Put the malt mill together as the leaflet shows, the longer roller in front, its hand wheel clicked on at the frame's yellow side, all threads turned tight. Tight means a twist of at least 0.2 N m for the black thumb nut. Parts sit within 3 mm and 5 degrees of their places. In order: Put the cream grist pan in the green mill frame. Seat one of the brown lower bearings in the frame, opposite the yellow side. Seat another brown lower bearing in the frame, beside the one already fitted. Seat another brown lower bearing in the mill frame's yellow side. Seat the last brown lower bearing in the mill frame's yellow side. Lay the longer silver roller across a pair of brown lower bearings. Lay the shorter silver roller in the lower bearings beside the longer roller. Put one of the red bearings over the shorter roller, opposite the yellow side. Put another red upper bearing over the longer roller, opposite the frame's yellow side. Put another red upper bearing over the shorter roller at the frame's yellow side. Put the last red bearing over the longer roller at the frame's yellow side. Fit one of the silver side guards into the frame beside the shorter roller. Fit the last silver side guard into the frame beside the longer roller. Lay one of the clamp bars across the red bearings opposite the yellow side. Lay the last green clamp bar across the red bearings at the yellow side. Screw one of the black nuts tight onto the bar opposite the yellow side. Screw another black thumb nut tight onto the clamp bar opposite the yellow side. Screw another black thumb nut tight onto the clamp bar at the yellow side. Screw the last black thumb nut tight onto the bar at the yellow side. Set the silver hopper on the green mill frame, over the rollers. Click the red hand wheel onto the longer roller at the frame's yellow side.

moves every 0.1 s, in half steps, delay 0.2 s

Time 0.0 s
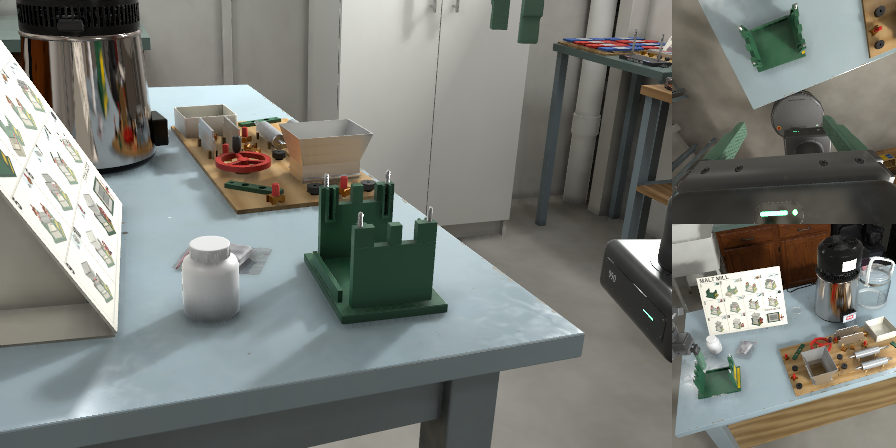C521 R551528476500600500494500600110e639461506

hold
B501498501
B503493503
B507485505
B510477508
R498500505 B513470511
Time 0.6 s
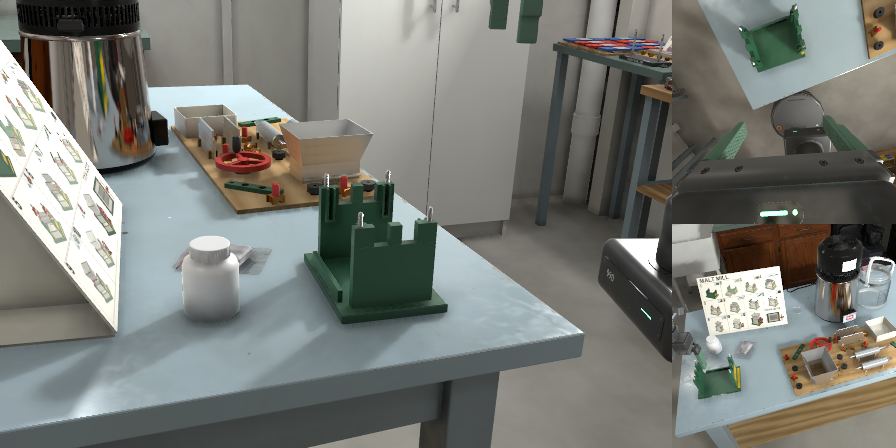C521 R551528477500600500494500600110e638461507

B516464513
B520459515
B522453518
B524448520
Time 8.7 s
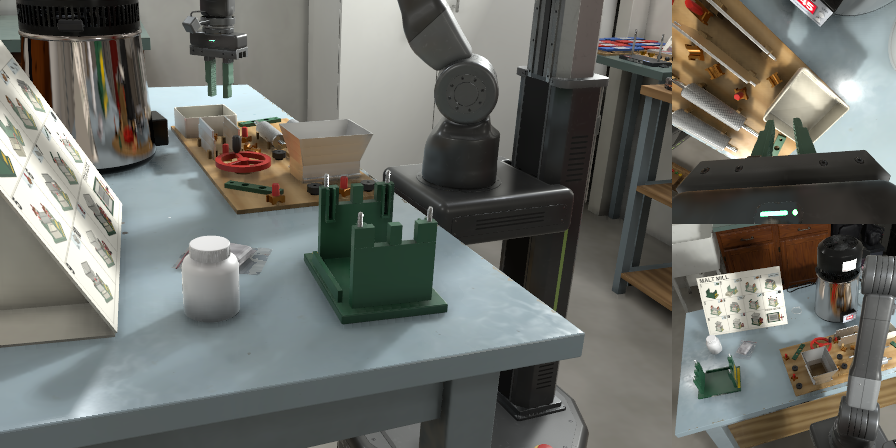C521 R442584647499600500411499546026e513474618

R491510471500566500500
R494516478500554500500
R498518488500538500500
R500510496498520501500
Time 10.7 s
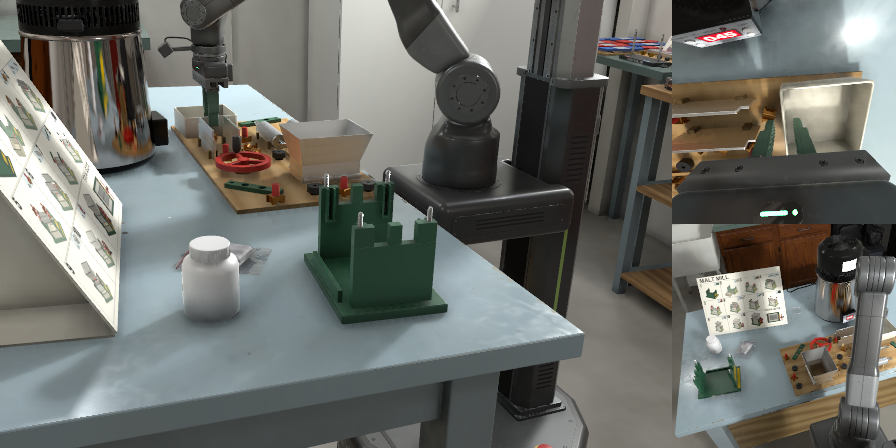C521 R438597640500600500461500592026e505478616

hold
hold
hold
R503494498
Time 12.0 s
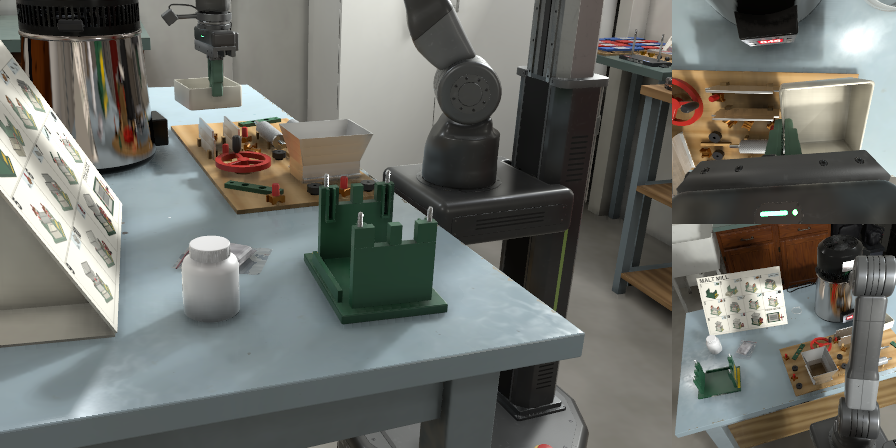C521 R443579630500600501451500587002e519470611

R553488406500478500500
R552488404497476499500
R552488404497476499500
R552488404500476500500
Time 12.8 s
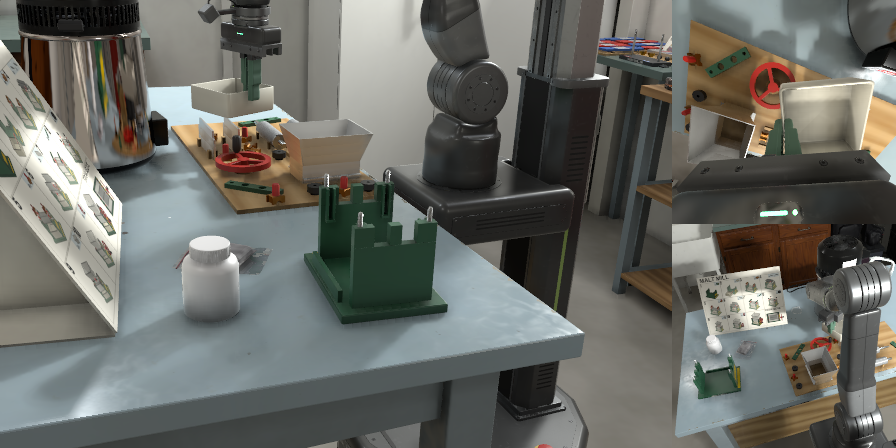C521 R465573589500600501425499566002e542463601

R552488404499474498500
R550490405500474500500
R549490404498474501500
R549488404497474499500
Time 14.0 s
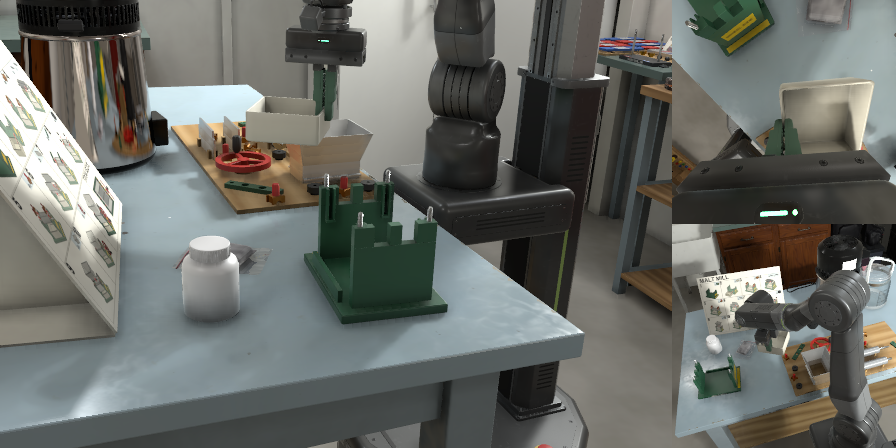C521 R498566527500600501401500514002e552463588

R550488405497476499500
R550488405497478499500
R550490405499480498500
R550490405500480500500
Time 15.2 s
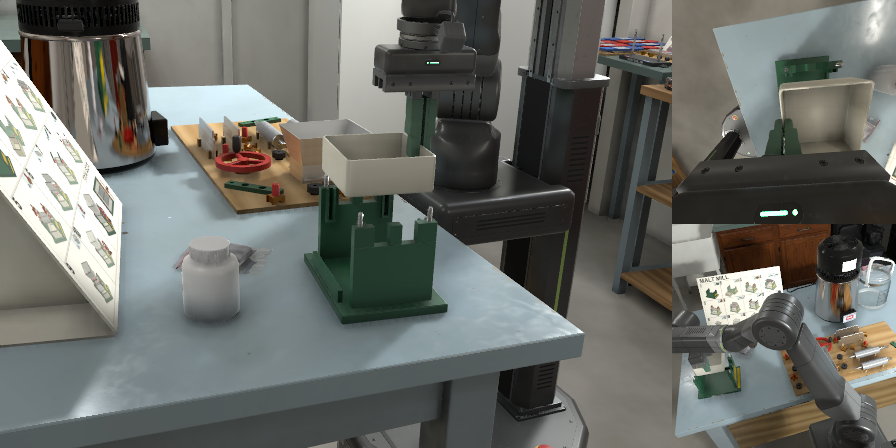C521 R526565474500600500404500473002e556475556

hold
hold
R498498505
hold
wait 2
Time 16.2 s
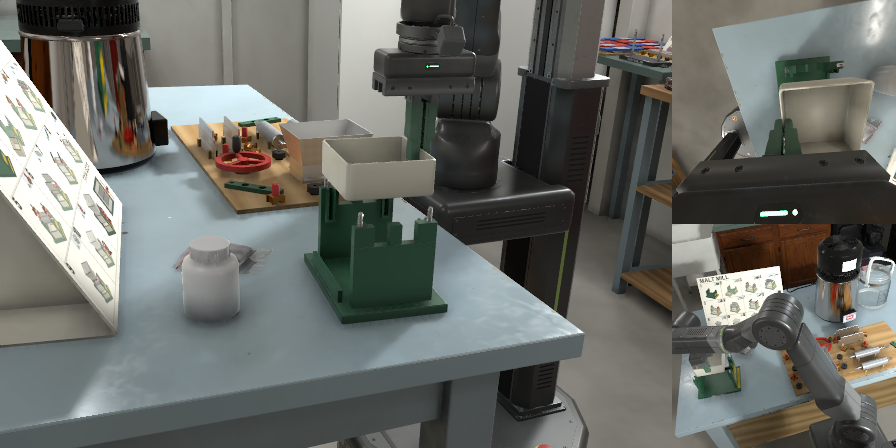C521 R526566474500600500404500473002e556475556

R499580503
R499586503
R499578503
R499562503
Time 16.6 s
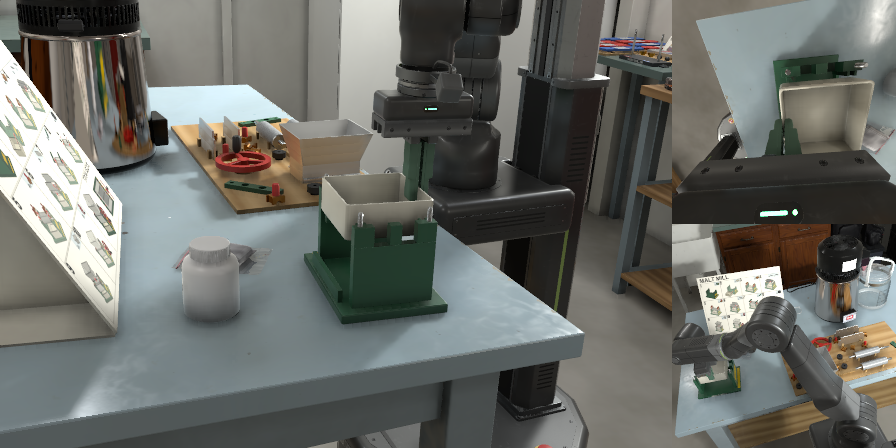C521 R526583474499600500404499473002e555479549

R499544503
R501528502
R501512502
hold
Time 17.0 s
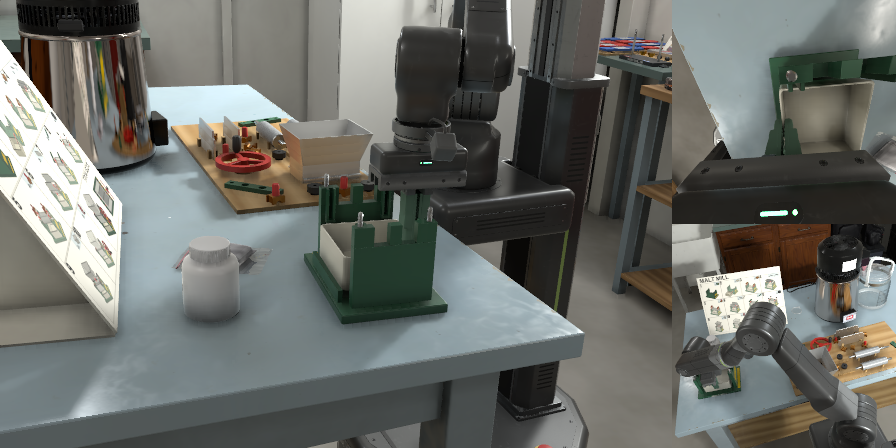C521 R526595474499600500404499473002e554482545

hold
R501498502
hold
hold
hold
R499498503500500500516
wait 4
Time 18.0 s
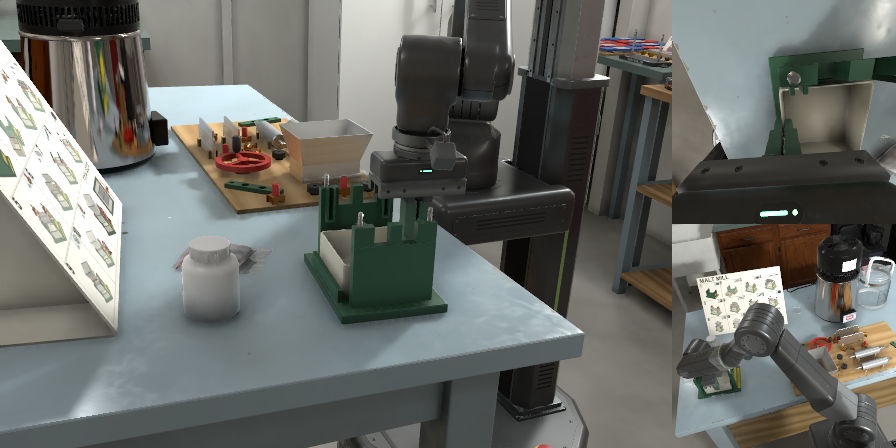C521 R526596474499600500404499473002e554483544

hold
R501494502
R501478502
R499456503
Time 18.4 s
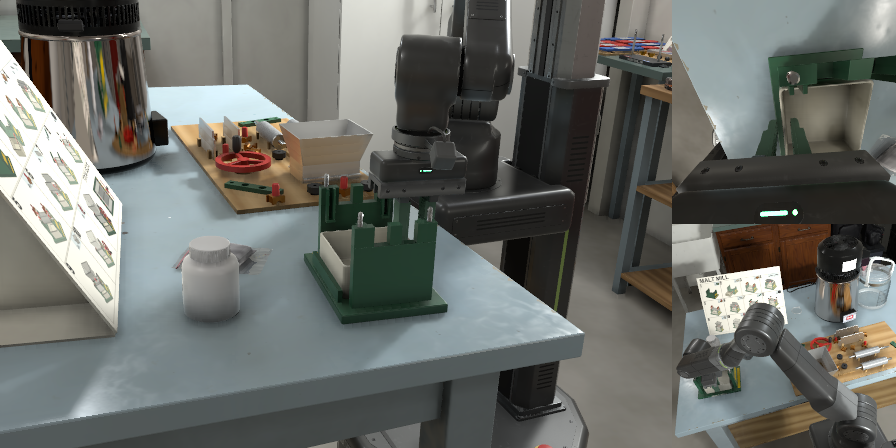C521 R526596474499600500404499473018e554483544

R499432503
R500412504
R498402508500502500500
R488414527500506500512
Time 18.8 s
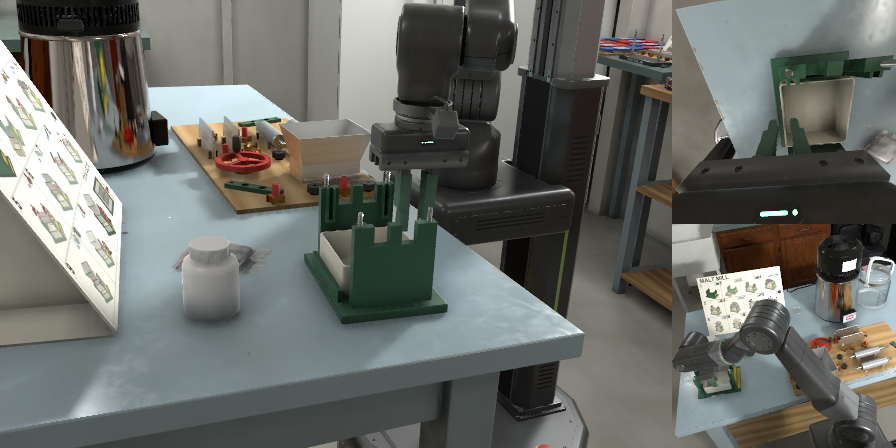C521 R526585474499600500404499473018e555480548

R467448560500514500500
R453480588500522500500
R446496597499526498500
R447502598500526500500
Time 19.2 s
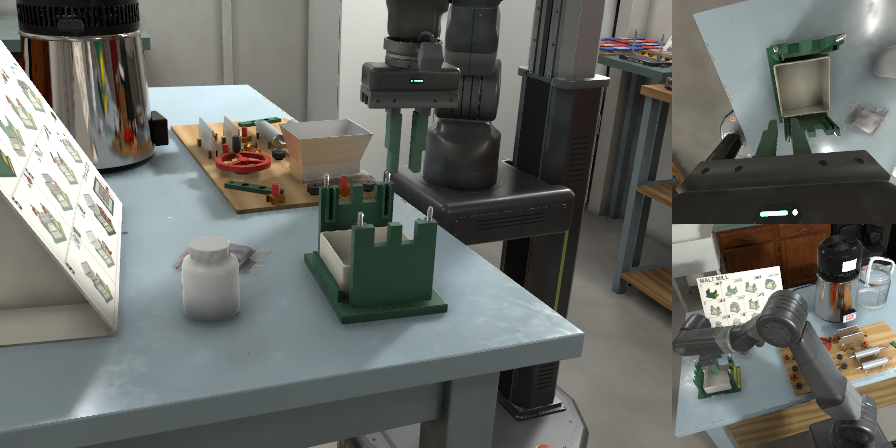C521 R521570483499600500402499480018e555473559

R447504598502526499500
R449504597502528499500
R448504596500530500500
R449504597501530502500
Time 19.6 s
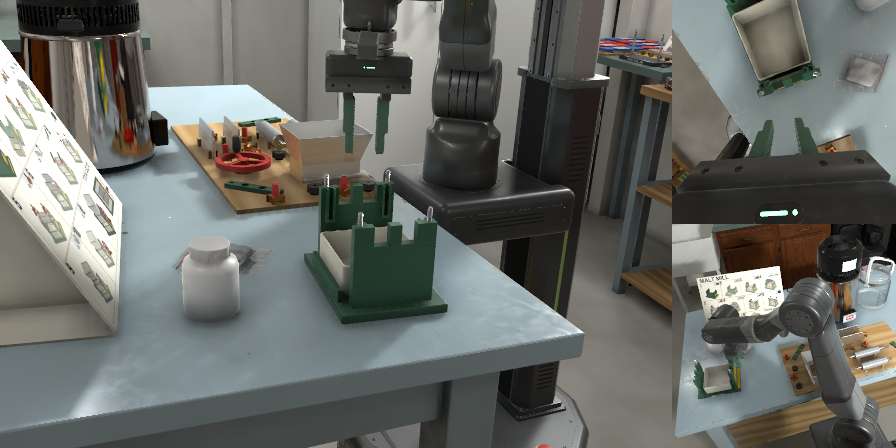C521 R510571504500600500400500500030e552468572

R447504598501530502500
R447504598500532500500
R446504597500532500500
R448504596501532502500
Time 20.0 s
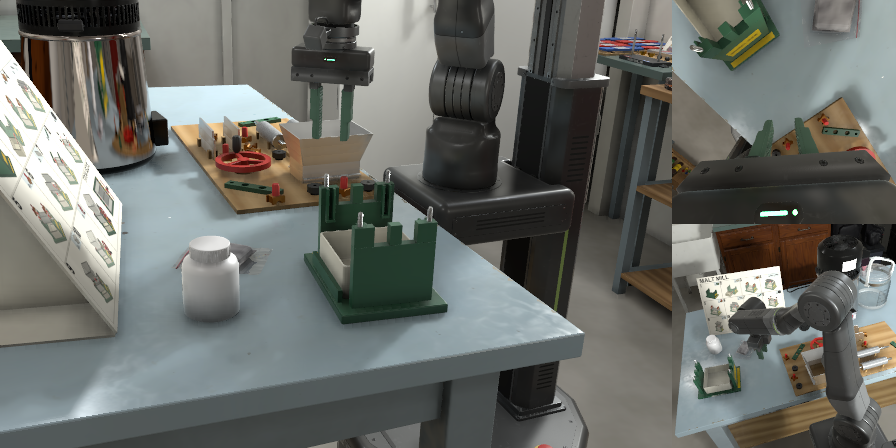C521 R498572525499600500403499523030e550465583

R449506597503534501500
R447506598502534499500
R446504597500534500500
R448504596501534502500
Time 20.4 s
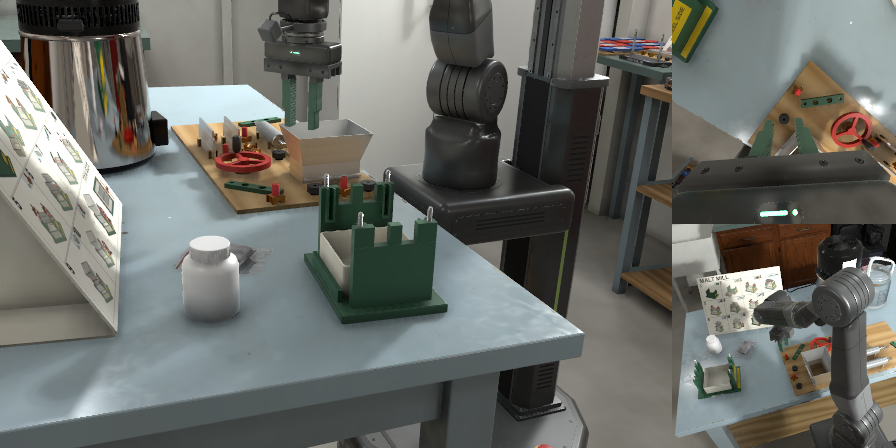C521 R487573546500600500412500547030e549463591

R448504596501534502500
R446506597501534502500
R446506597503534501500
R446504595502532499500
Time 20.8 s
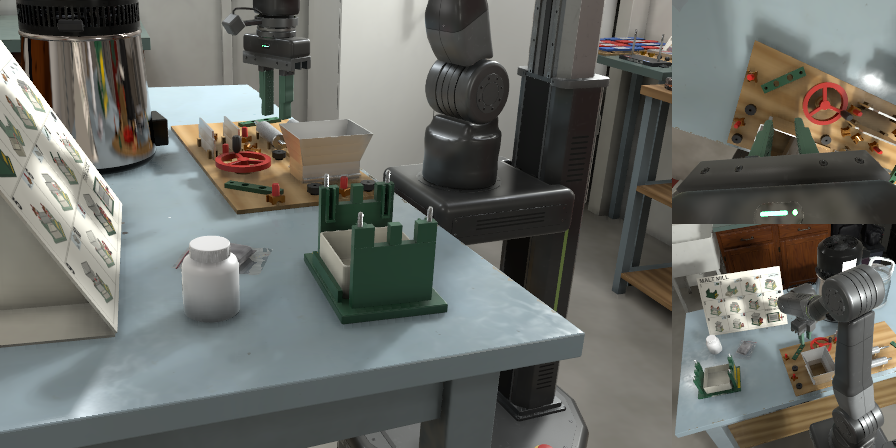C521 R475574567500600499427500568030e546463596

R446504595500532500500
R446504597501532502500
R448506596503532501500
R448506596503532501500
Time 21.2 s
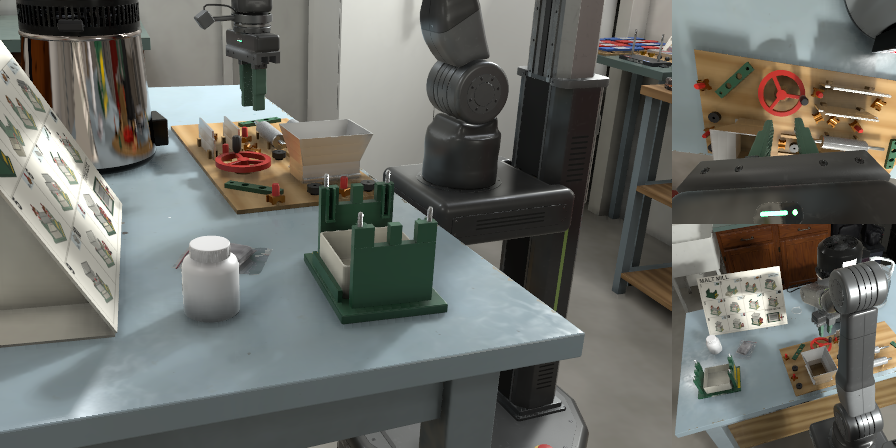C521 R464576588500600499446501584030e540464599

R446506597500530500500
R446504597500528500500
R446508595503528501500
R449516593503528501500
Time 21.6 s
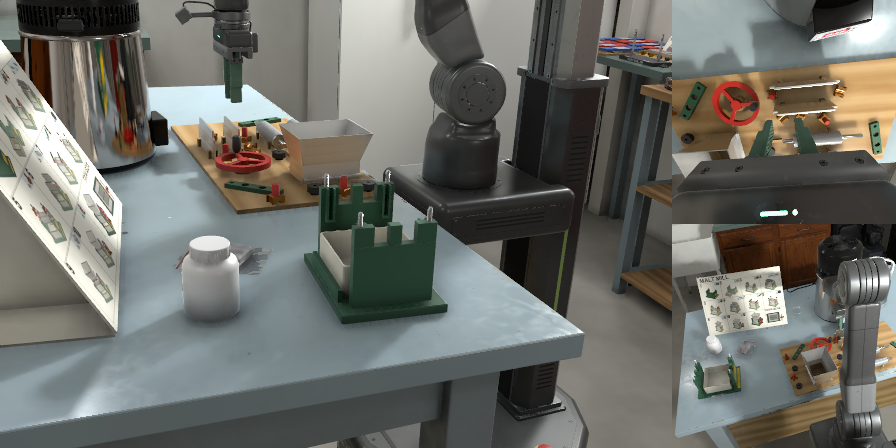C521 R453577609500600499466501594030e531466603

R451530589501526502500
R458546576501524502500
R471562551500520500500
R485566527500514500500
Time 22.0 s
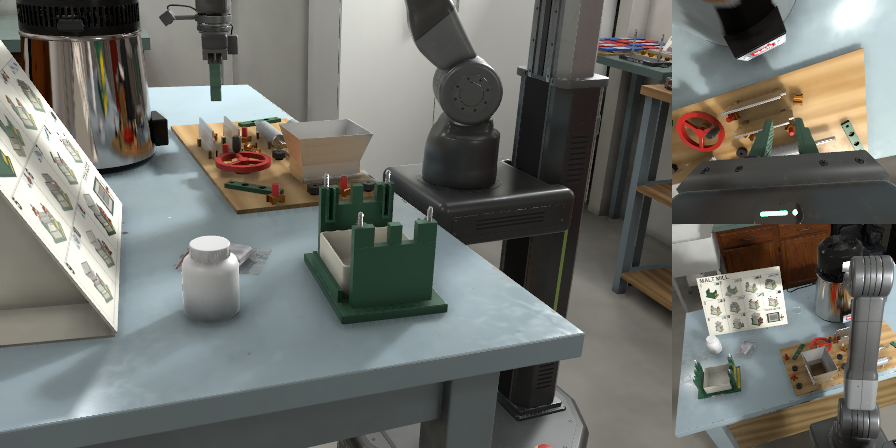C521 R442582629500600500486500599030e518471610

R496552509
R501530502
R503512498
hold
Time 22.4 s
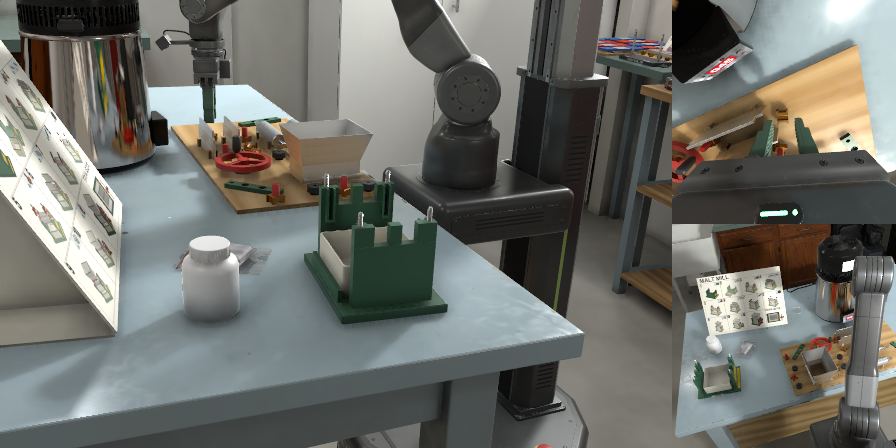C521 R438595634501600499495501600030e507477613

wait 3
R502498499
R503498496
R504498495
hold
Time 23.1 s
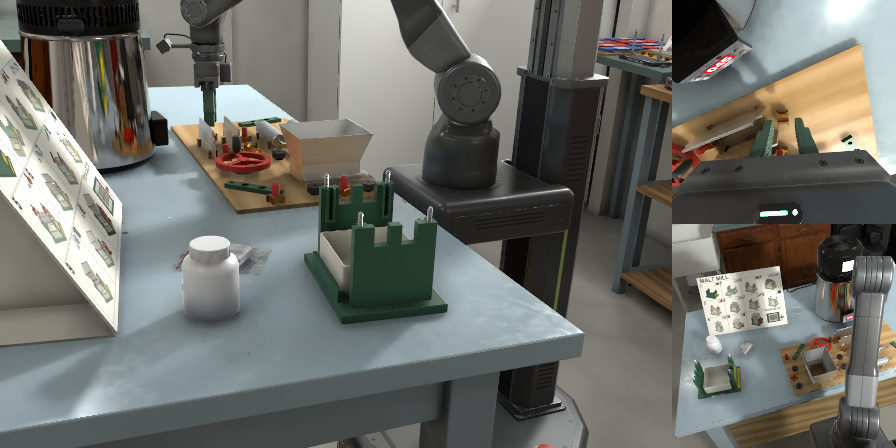C521 R439596634500600500494500600030e506477613

hold
hold
R502514499
R502528499503502501500
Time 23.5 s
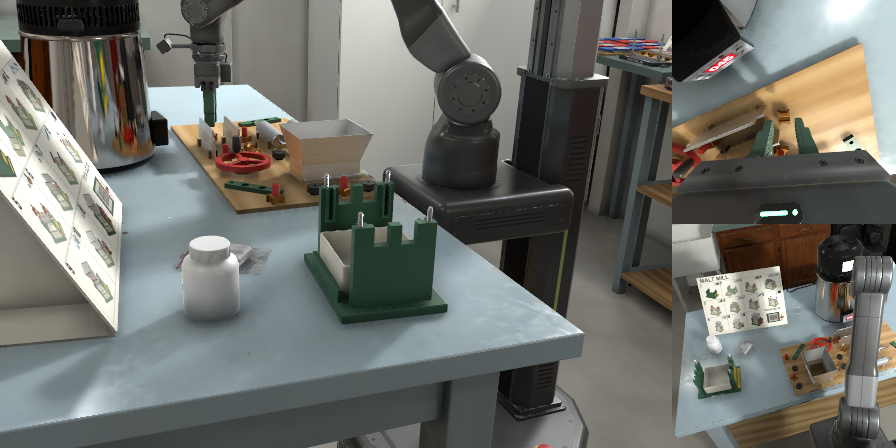C521 R439595634500600500494500600030e507477613

R502534499
R503528498
R504518500
hold
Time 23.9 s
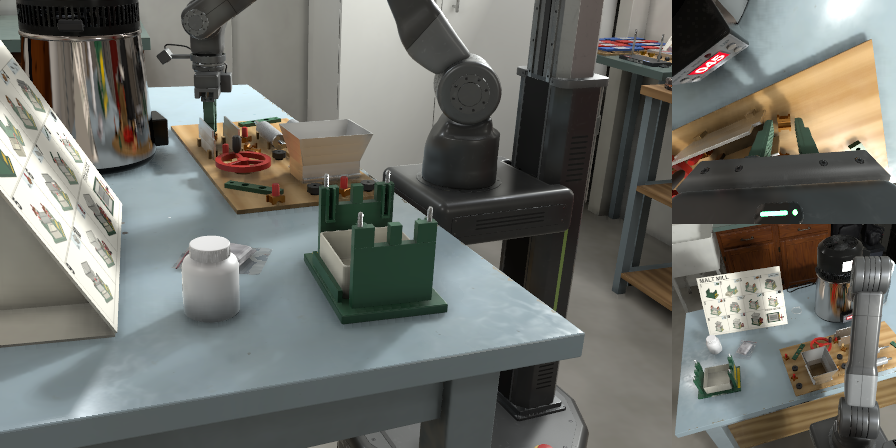C521 R439601633500600501495499600030e504479613

hold
R500496500498500501470
hold
R502498499500500500500
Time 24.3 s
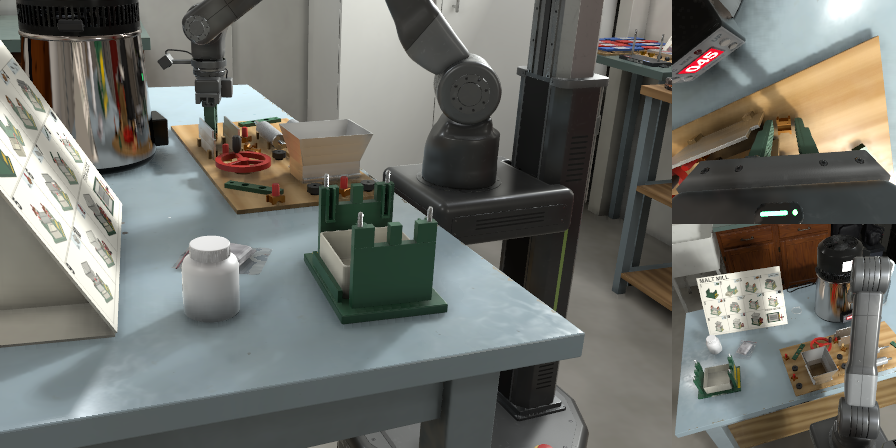C521 R439603633500600501495499600030e503480613

hold
hold
hold
R503496501
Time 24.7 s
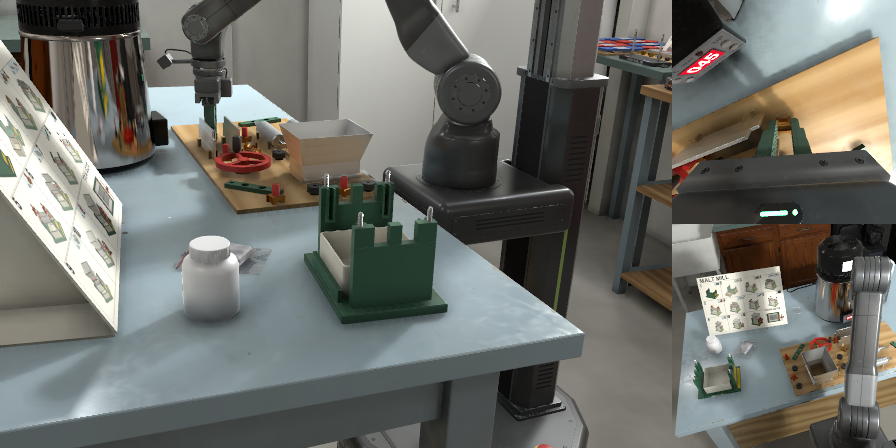C521 R439603633500600500495500600019e502480613

R503482501
R502462499
R503436496
R506418490
R518414467500498500500
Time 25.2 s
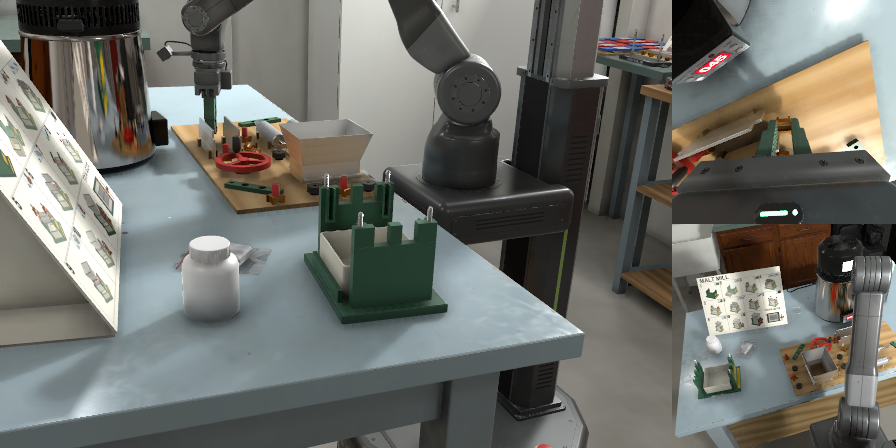C521 R439598633500600500495500600019e505478613

R527424439
R535448416500496500500
R543468405
R544482399499496498500
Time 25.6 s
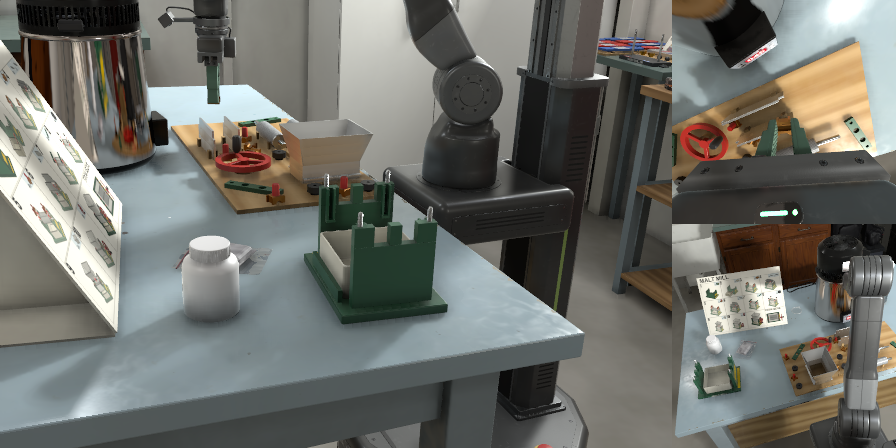C521 R443581624500600501494499600019e517471609

R543490398
R543494398500498500500
R543492398498496501500
R544492399
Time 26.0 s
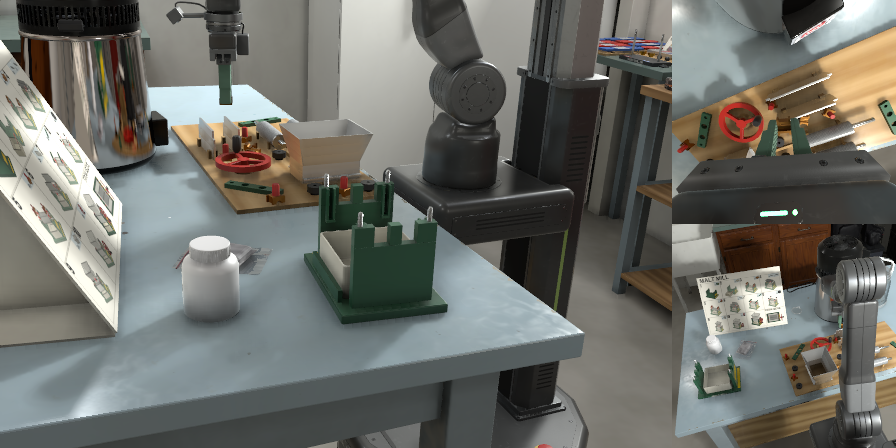C521 R452577602500600501492499600019e527467602

R544492399499496498500
R543492398499496498500
R543492398498496501500
R543492398498496501500
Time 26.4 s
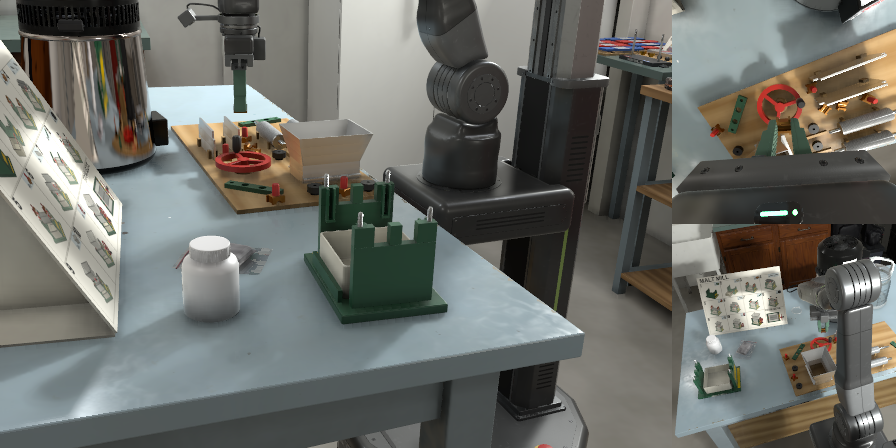C521 R461576580500600501489499599019e535465597

R543494398499496498500
R543494398499496498500
R543494398498496501500
R543492398498496501500
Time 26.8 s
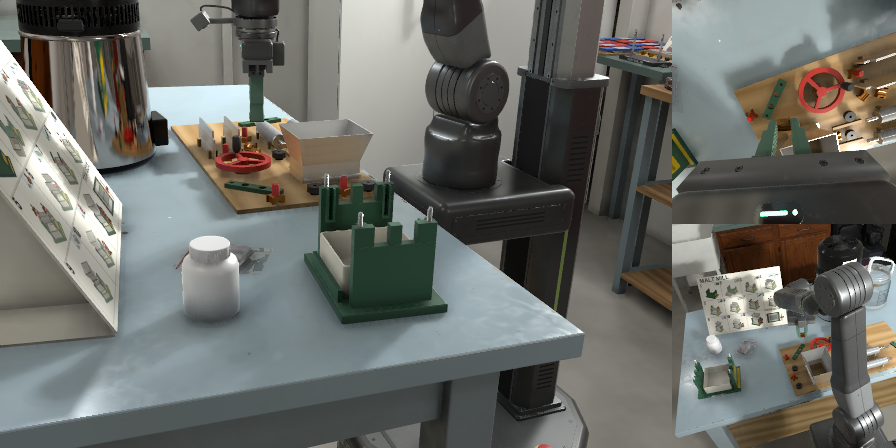C521 R470574558500600501486499599019e540465592

R543492400499496498500
R542492399499496498500
R542492399497496499500
R543492398497496499500
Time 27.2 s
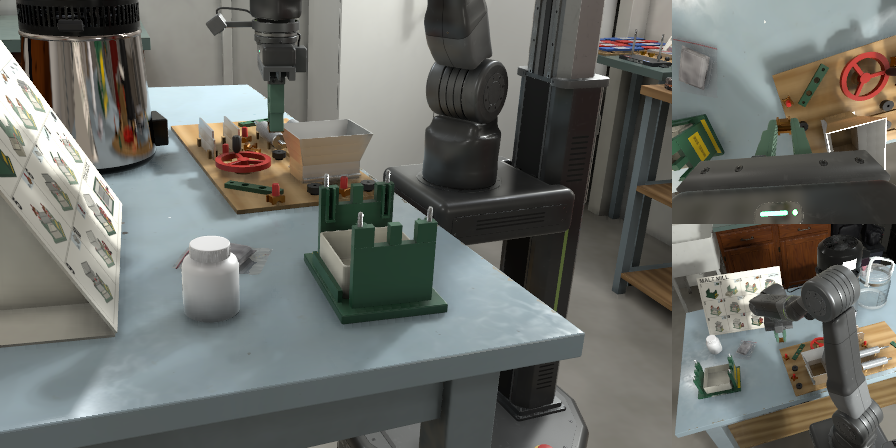C521 R480573536500600501483499599019e542466585

R543492398497496499500
R542494399500496500500
R543494400500496500500
R543492400499496498500
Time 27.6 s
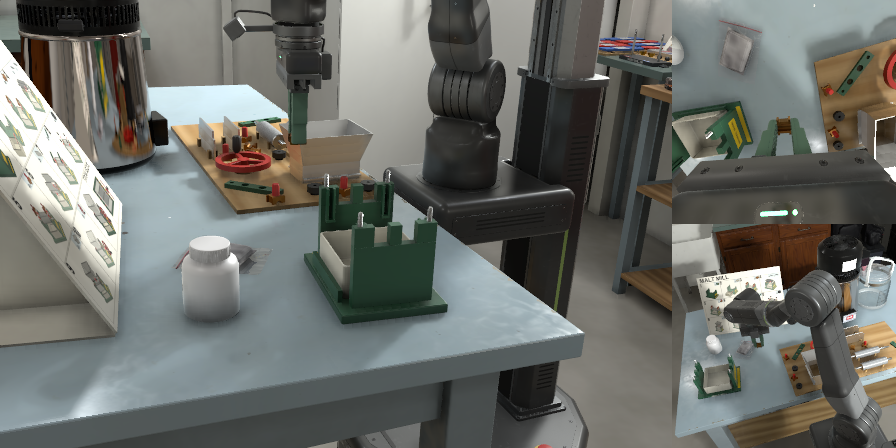C521 R489571513500600501480499598019e543468575

R543490400497496499500
R543492400498496501500
R543492400498496501500
R543492400499496498500
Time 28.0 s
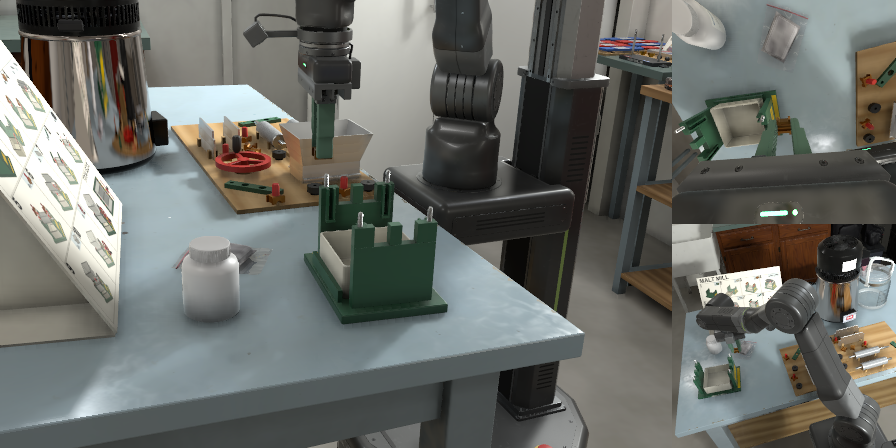C521 R498570491500600501477499597019e544473563

R543492400499496498500
R543494400
R542498403498498501500
R536512418
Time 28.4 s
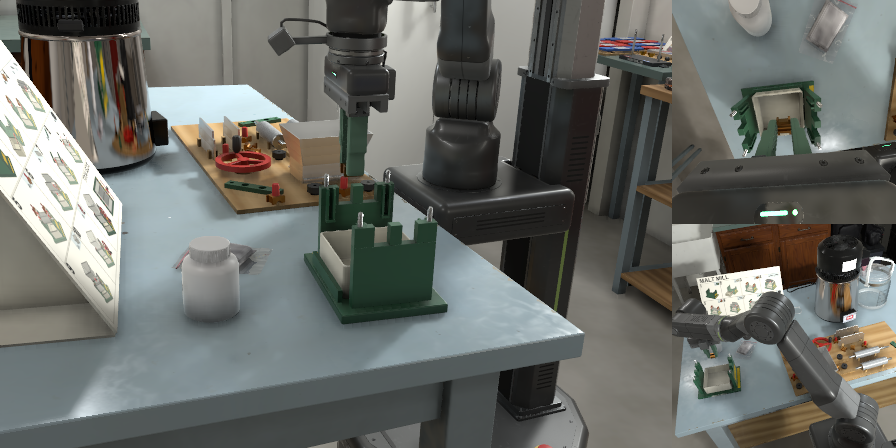C521 R507568469500600501475499597019e546481549

R529524438497498499500
R515530466
R504528491
R501518502
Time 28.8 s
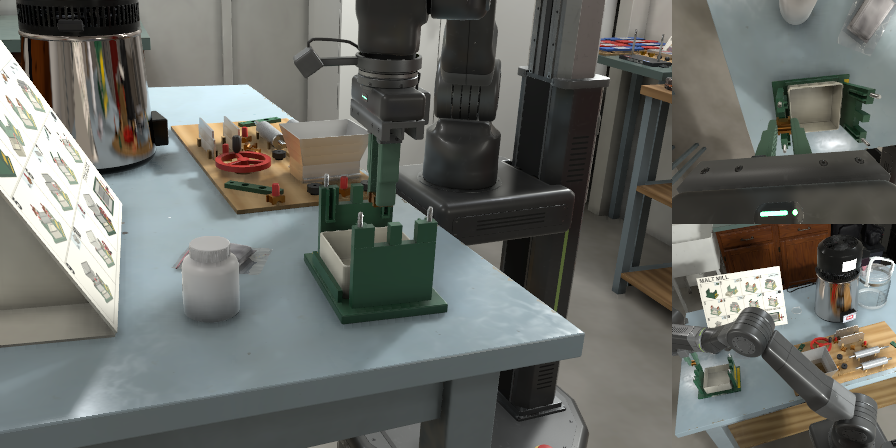C521 R514572452500600501473499596019e548491536

hold
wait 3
R500498504
R499498507
hold
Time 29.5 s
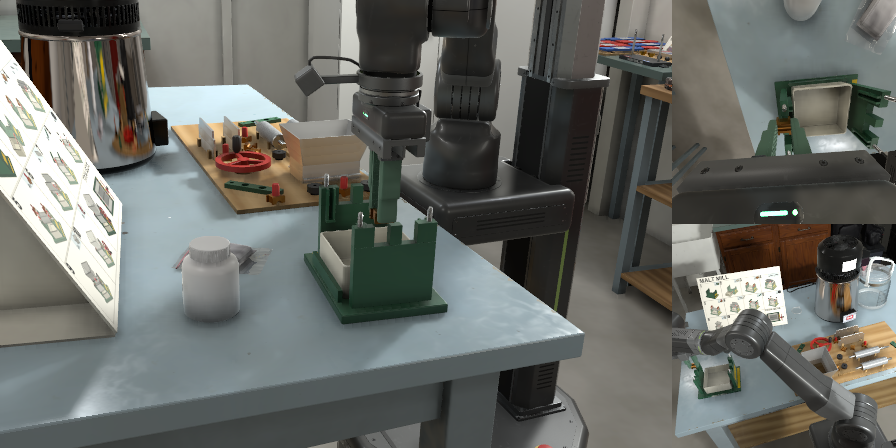C521 R514575451500600500473500596019e548492534

hold
hold
R502500503
R502504503501498502500
